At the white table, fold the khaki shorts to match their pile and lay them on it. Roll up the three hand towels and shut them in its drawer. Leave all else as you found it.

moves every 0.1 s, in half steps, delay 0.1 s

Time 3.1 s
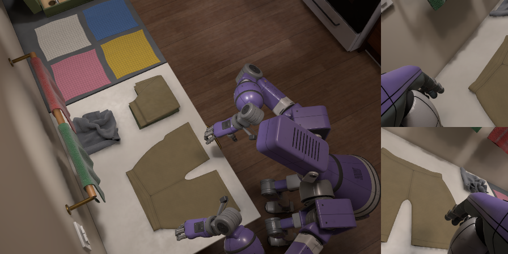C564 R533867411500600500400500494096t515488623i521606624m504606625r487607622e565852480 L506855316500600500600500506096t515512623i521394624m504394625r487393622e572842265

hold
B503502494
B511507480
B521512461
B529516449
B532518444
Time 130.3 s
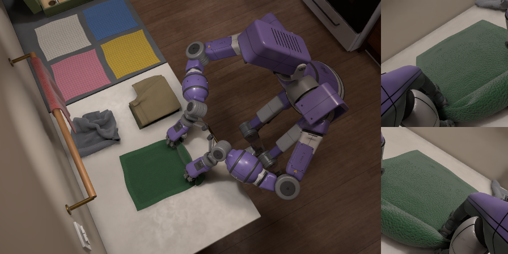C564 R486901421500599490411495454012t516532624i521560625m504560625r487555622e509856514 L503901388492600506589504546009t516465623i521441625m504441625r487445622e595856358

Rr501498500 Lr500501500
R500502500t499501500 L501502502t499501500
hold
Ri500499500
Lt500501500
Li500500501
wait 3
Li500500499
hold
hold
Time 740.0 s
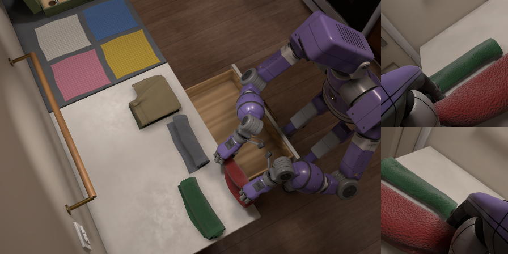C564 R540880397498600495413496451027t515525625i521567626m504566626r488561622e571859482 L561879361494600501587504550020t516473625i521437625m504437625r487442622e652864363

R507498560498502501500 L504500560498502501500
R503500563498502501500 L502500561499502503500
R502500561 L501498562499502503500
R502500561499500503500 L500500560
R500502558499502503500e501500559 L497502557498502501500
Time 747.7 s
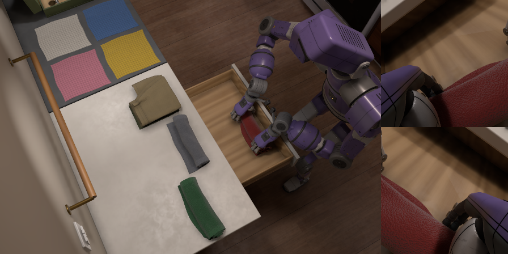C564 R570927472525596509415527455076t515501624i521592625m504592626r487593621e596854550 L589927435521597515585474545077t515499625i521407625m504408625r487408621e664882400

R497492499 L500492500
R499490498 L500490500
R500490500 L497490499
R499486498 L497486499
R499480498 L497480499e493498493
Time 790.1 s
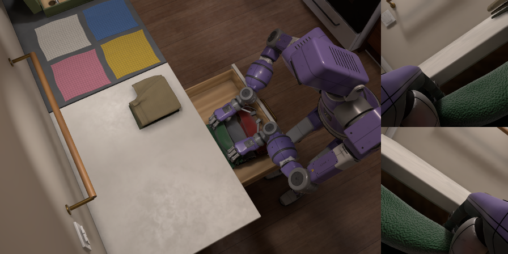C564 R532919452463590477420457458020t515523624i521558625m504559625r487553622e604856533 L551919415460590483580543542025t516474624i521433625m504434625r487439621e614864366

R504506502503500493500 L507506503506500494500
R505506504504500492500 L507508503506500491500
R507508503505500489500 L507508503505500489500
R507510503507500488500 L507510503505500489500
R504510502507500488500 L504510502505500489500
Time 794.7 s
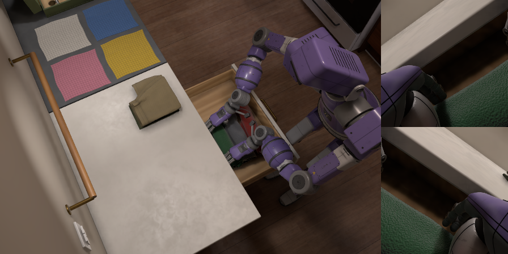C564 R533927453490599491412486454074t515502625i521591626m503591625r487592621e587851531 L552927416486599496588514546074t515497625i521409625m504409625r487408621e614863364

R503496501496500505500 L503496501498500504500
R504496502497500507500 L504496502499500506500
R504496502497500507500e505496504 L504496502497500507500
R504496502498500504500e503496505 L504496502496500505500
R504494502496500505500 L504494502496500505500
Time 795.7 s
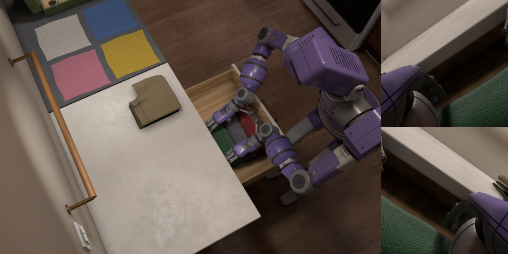C564 R535923453479597485414475455074t515502625i521591626m504591625r487592621e593849534 L554923417477597491586525545074t515497625i521409625m504409625r487408621e614863364

R505468504498500504500 L508468504
R507462503499500503500 L507462503498500504500
R507456503499500503500 L507456503
R508452504 L507452503e487486492
R508448504 L508448504e483484492
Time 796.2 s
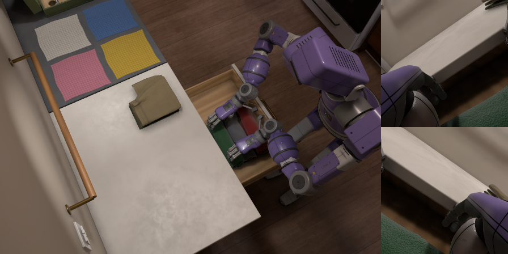C564 R536913454476596484415472456074t515502625i521591626m504591625r487592621e592842539 L556913418473596490585528544074t515497625i521409625m504409625r487408621e613861363

R508446504 L509446506e487486494
R511446505 L509446506e489488498
R511452505 L509452506e490490499
R509460506 L509460506e491492501
R508470504e478456507 L508468504
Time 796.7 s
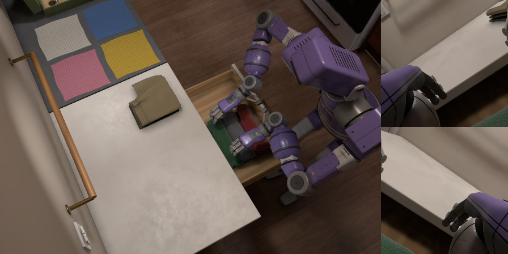C564 R539899456476596484415472456074t515502625i521591626m504591625r487592621e587829543 L558899419473596490585528544074t515497625i521409625m504409625r487408621e610858362

R507482503 L507480503
R504490502
L501498502
hold
hold
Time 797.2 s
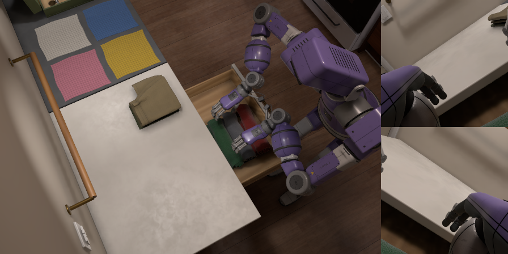C564 R540895456477596484415472456074t515502625i521591626m504591625r487592621e585825543 L559895420473596490585528545074t515497625i521409625m504409625r487408621e610858362

B499500500
B490498500
B476495500
B461493500
B451491500
B451491500
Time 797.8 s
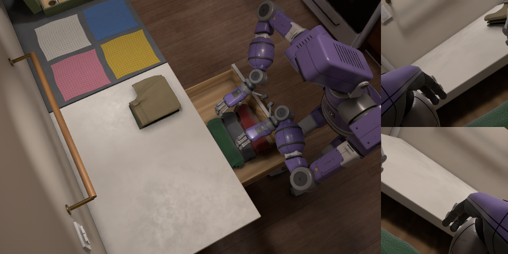C564 R552895466477596484415472456074t515502625i521591626m504591625r487592621e597825552 L571896429473596490585528545074t515497625i521409625m504409625r487408621e621858371

B458493499
B473495499
B489498500
hold
hold
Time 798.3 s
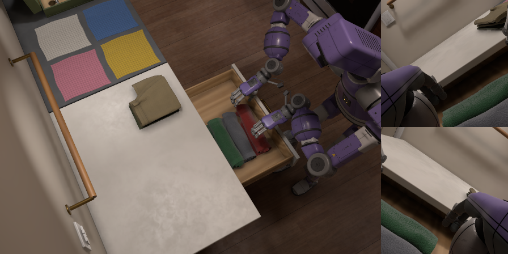C564 R563895474476596484415471456074t515502625i521591626m504591625r487592621e607825560 L582895438473596490585529544074t515497625i521409625m504409625r487408621e632858379

hold
hold
hold
hold
R500500500t500499500m500499501r500499500 L499500498
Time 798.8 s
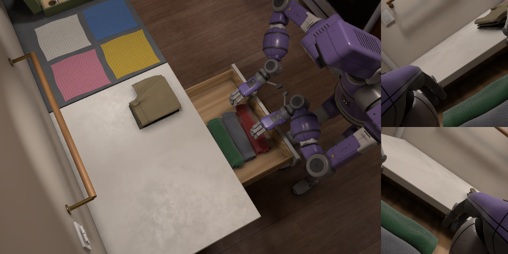C564 R562895473476596484415472456074t515502625i521591626m504591625r487592621e607825560 L581895437473596490585528544074t515497625i521409625m504409625r487408621e631858379

R508498502498500504500t500505500i500494500m500494501r500493500 L501498494
R519496504496500508500t500511500i500489500m500488500r500488500 L504496488
R529494504494500513500i500489500m500488500r500488500 L507496478
R537492504492500517500t500510500i500489500m500488500r500488500 L508496473
R543494507491500518500t500510500i500495500m500495500r500495500 L509494467
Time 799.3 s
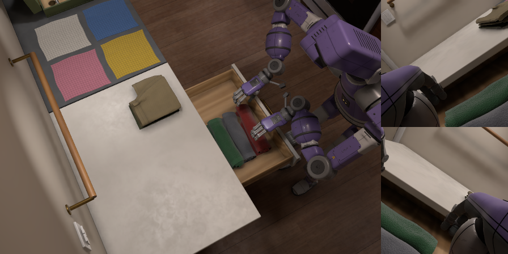C564 R567894474468593480418462457050t515513625i521579626m504578626r487578622e611825562 L582895433473596490585528544074t515497625i521409625m504409625r487408621e633857375

R547496509491500518500i500495500m500495500r500495500e552514513 L512494463
R547496509492500520500t500502499i500496499m500497499e559516513 L510494462502500499500
R548498511490502521500t501514497i499487498m501492498e566520509 L511496459
R549502513490502521500t500502500i500498500m500499500 L513494458
R548502511490500521500t501514497i500494499m500496499 L513496458e519484461
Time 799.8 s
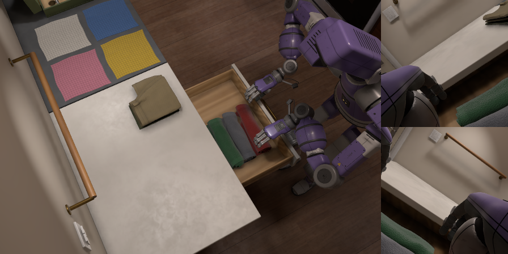C564 R580893477451583473426444462027t515527623i521568624m504570624r487573621e628830565 L585893422474596491585528545074t515497625i521409625m504409625r487408621e638855364

R551506512490500521500t500495501i500505501m500503501 L513496455e521482459
R552508513490500521500 L514496452e527484458
R556512515490500521500 L514496449e532482457
R553516515490500521500 L516498448e534480458
R549518513490500521500 L517498450e537478458
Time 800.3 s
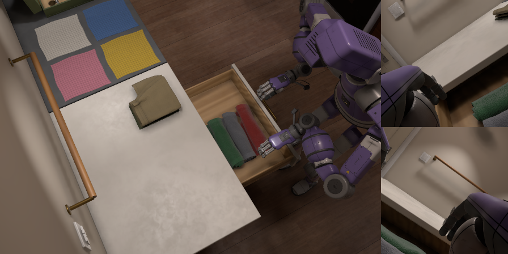C564 R592895480437571467437429467035t515522624i521572625m504572625r487573621e643834564 L588892410474596491585528545074t515497625i521409625m504409625r487408621e646850352

R546520510491500518500 L517498450
R542524508491500516500 L516498448
R533530507493500514500 L517498450
R529540504494500513500 L517498453
R526550502495500511500 L515498451e541470468
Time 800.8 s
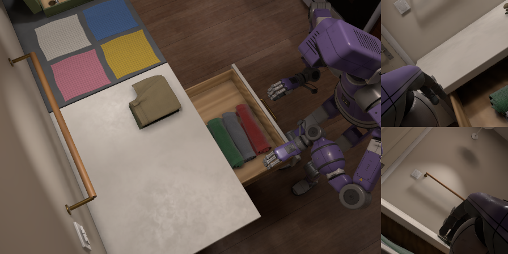C564 R603901482427557462450418474035t515522624i521572625m504572625r487573621e652842559 L593892397474596491585528545074t515497625i521409625m504409625r487408621e658844342

R522554500494500509500 L515498454
R516554499496500508500 L515498458
R509554496497500507500 L514498464
R504552495498500504500 L512498468
R498544494499500503500 L509500474
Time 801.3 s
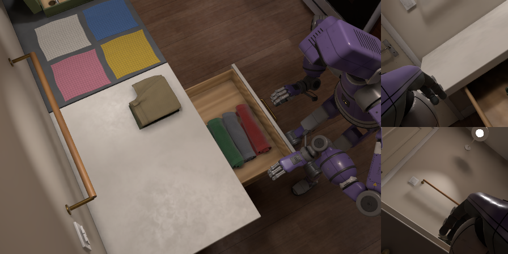C564 R607915481423548459457412478035t515522624i521572625m504572625r487573621e655854549 L597891386474596491585528545074t515497625i521409625m504409625r487408621e668838336

R497536495498500501500 L507500481
R496526498 L504500488
R497520499500500500500 L503500493
L502500496
hold
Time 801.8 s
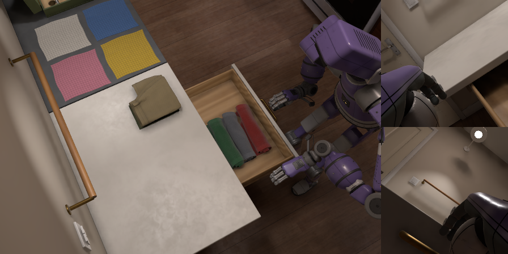C564 R606922481422547459459412478035t515522624i521572625m504572625r487573621e655860545 L598891382474596491585528545074t515497625i521409625m504409625r487408621e672836334

R500500500
hold
hold
R495502496
R489506495
R486510493
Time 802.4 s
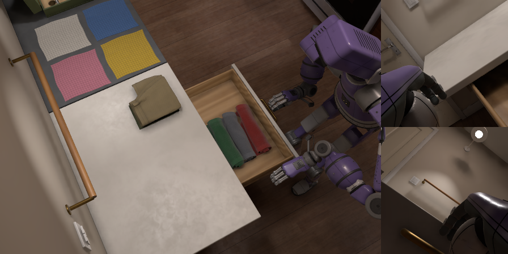C564 R605923480422547459458412478035t515522624i521572625m504572625r487573621e654860544 L598891382474596491585528545074t515497625i521409625m504409625r487408621e672836334

R482512491
R482512491
R483510492
R488506493
R492504496
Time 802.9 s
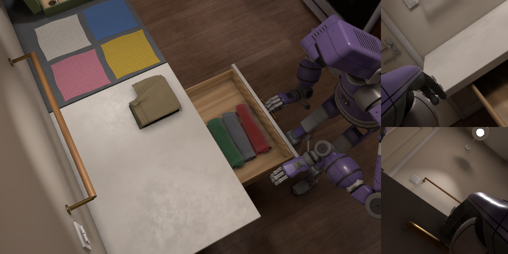C564 R601926478422547459458412478035t515522624i521572625m504572625r487573621e652863542 L598891382474596491585528545074t515497625i521409625m504409625r487408621e672836334

R496502498
hold
hold
R500500500t500505500i500495500m500495500r500495500
hold
Ri500495500m500495500r500495500
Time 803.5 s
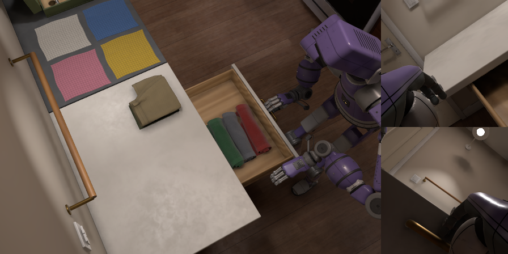C564 R601926478422547459458412478028t515525624i521569625m504569625r487569622e652863542 L598891382474596491585528545074t515497625i521409625m504409625r487408621e672836334

Rt500504500i500495500m500495500r500495500
Ri500495500m500495500r500495500
Rt500503500i500495500m500495500r500495500
Rt499504500i500494500m500495500r500495500
Ri500494500m500495500r500495500
